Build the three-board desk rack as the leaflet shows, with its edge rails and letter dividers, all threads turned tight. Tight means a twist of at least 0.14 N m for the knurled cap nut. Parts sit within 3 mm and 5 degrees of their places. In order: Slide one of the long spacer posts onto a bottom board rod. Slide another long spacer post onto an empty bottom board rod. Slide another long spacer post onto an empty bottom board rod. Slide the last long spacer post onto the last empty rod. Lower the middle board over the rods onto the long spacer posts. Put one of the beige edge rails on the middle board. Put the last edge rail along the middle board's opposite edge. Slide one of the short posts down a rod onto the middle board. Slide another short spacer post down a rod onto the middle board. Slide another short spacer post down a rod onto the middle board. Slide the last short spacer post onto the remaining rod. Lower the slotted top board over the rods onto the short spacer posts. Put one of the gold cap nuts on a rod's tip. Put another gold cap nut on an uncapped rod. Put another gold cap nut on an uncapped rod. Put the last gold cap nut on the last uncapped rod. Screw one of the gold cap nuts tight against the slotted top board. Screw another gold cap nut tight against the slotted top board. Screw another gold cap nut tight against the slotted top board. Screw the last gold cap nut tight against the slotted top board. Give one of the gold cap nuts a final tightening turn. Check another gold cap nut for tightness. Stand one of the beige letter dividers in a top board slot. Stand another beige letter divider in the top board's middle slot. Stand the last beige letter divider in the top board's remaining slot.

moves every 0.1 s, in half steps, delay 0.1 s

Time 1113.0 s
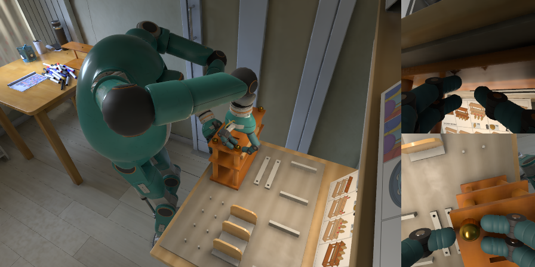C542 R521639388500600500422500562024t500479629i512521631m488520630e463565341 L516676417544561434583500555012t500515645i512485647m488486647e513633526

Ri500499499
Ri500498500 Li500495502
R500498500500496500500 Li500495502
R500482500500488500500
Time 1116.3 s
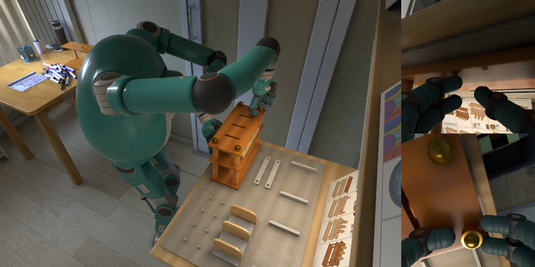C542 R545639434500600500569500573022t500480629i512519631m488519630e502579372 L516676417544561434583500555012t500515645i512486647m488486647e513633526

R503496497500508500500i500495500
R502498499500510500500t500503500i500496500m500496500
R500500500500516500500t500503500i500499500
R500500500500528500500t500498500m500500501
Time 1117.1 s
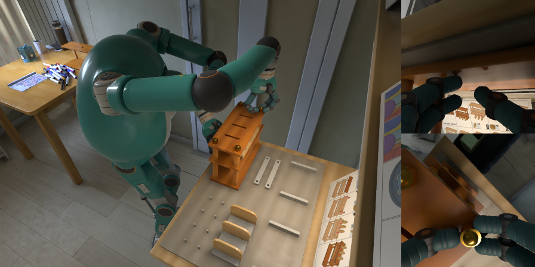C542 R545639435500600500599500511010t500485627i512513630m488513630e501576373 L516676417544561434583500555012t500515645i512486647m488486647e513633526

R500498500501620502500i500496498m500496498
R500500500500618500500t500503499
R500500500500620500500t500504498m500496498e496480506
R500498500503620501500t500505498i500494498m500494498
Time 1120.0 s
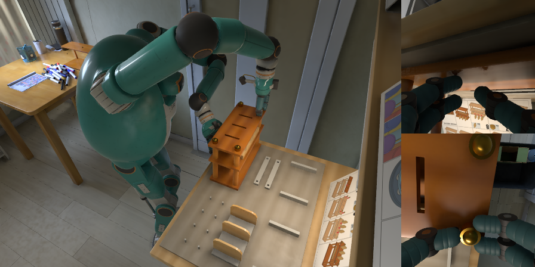C542 R545639434500600499534500594011t500485629i512513631m488513631e494551387 L516676417544561434583500555012t500515645i512486647m488486647e513633526

R502500499500482500500t500499500i500501500m500501500
R502500499500444500500t500498500i500502500m500503500
R501500497500406500500t500496500i500504500m500504500e505518481
R501500497500386500500t500495501i500504500m500505500
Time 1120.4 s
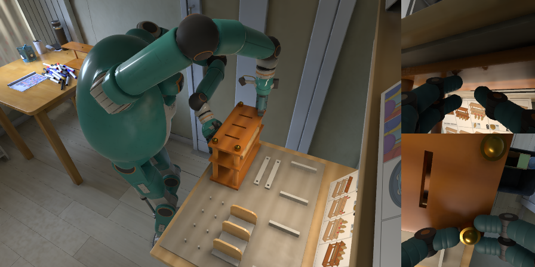C542 R546639434500600500505500600014t500483629i512515632m488514631e495553385 L516676417544561434583500555012t500515645i512486647m488486647e513633526

R502500499499382498500t500496500i500506499m500505500
R503500501499384498500t500498500i500504499
R501502502497382499500i500502499
R501502502497382499500e506522489 Li500496501
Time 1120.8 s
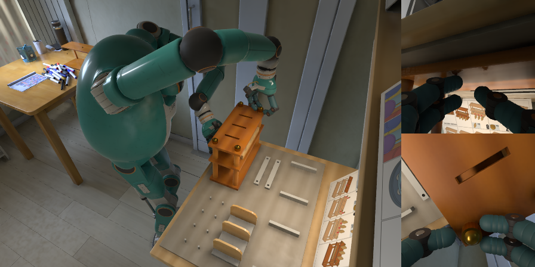C542 R546639434500600500428500569023t500479629i512520631m488519631e497559381 L516676417544561434583500555012t500515645i512486647m488486647e513633526

R501500502499382498500
R501498502499382498500
R500504500498382501500
R501502502499382498500e508518493
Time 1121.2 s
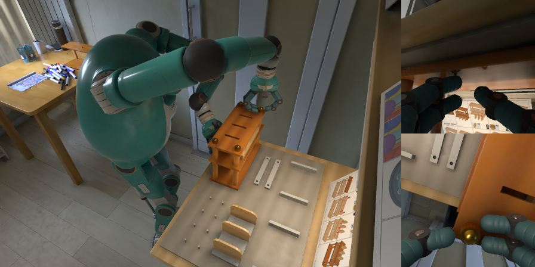C542 R546639434500600500401500489024t500479629i512520631m488520631e499564378 L516676417544561434583500555012t500515645i512486646m488486647e512633526

R499500503499382498500
R499500503499382498500 Li500496502
R498500501499382498500
R497502499499382498500e503516492
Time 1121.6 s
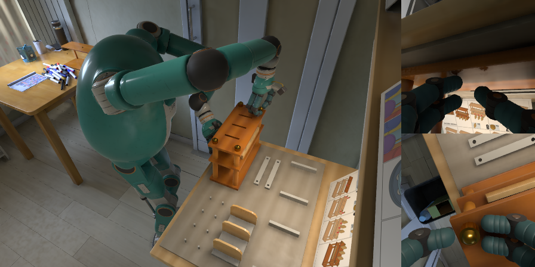C542 R546639435500600500444500417024t500479629i512520631m488520631e500568376 L516676417544561434583500555012t500515645i512486646m488486647e513633526

R497500499497382499500
R498500501499382498500
R497502499500382500500
R499500498499382498500e502514495
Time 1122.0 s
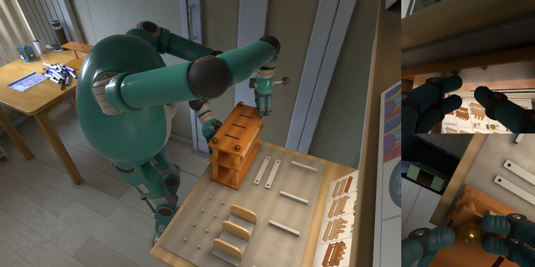C542 R545639435500600500528500404024t500479629i512520631m488520631e501572374 L516676417544561434583500555012t500515645i512486647m488486647e513633526

R499500498499384498500
R499500498499382498500
R499504496498382501500
R501500497497384499500e503510497
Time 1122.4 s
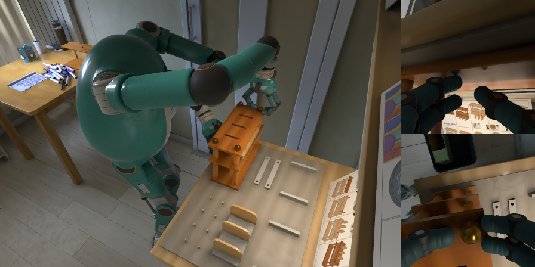C542 R545639435500600500591500459024t500479629i512520631m488520631e501575373 L516676417544561434583500555012t500515645i512486647m488486647e512633526

R501500497499382498500
R501500497499382498500
R501500497500390500500
R502502499500430500500
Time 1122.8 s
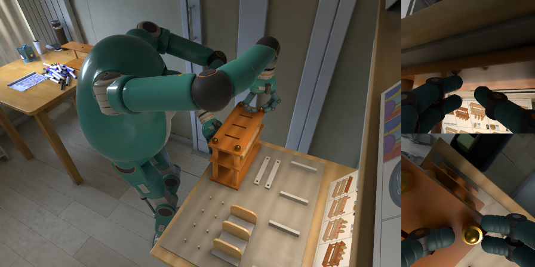C542 R545639434500600500590500543024t500479629i512520631m488520631e502578372 L516676417544561434583500555012t500515645i512486647m488486647e513633526

R502500499500474500500
hold
R500500500
Rt500505500i500496500m500495499
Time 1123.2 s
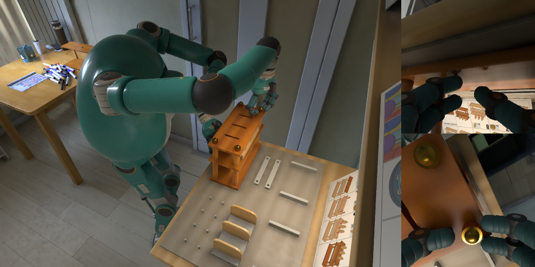C542 R545639434500600500580500561024t500479629i512520631m488520631e502579372 L516676417544561434583500555012t500515645i512486647m488486647e513633526

R500502500500502500500t500506500i500495500m500494499
R502502499500504500500i500495500
R502502499500506500500t500503500i500495500m500496500
R500500500500510500500t500498500i500499500m500499500
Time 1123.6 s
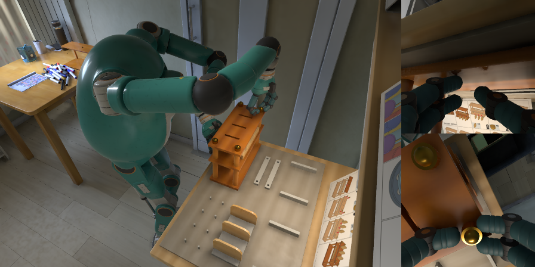C542 R545639434500600500581500558013t500485629i512515631m488514630e502579372 L516676417544561434583500555012t500515645i512486647m488486647e513633526

R500500500500516500500t500501498i500497498m500498498e499490503
R499500498500526500500t500505496i500495497m500495497
R499500498500560500500t500506496i500494497
R500500500501596502500t500506497i500494497m500494497
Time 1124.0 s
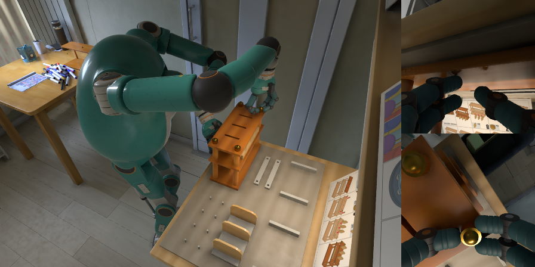C542 R545639434500600500593500537011t500486627i512514630m488513630e502577373 L516676417544561434583500555012t500515645i512486647m488486647e513633526

R498500501501614502500i500494496m500494497 Li500497502
R498498501501618502500t500507497i500492496m500492497e496482506
R500498500501616502500i500492497
R501498502501616502500t500506498m500493498
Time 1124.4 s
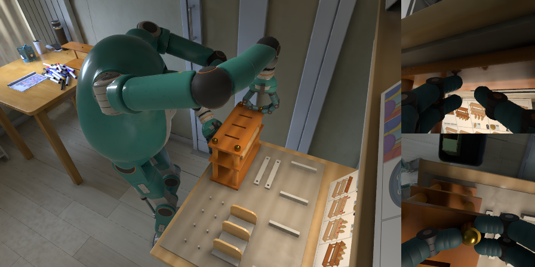C542 R545639435500600500589500455010t500486628i512514630m488513630e501574374 L516676417544561434583500555012t500515645i512486647m488486647e513633526

R501500502503616501500i500493497e498482505 Li500497501
R501500502503616501500t500505498i500494497m500495498
R501500502501616502500t500504498i500495497
R503500501501616502500m500496498
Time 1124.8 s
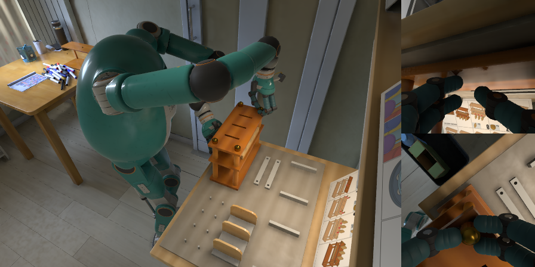C542 R545639435500600500525500403010t500486629i512514631m488512630e501571375 L516676417544561434583500555012t500515645i512486647m488486647e513633526

R503500501501616502500t500503499i500496498e495480508
R502500499501618502500m500497499
R502500499500618500500t500502499
R504500499500616500500
